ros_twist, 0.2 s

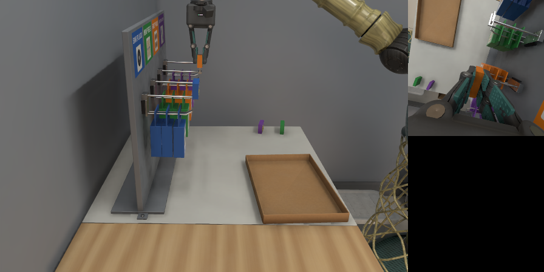R 805 -431 312, 10 9 -99, 80 -59 3, 13. Camera 1418 489 522, -52 -76 -38, -83 56 -1

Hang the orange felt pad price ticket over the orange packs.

twist: {linear: {x: 0.008, y: 0.008, z: -0.011}, angular: {x: -0.16, y: 0.11, z: 0.00}}
gripper: {position: 0.008}
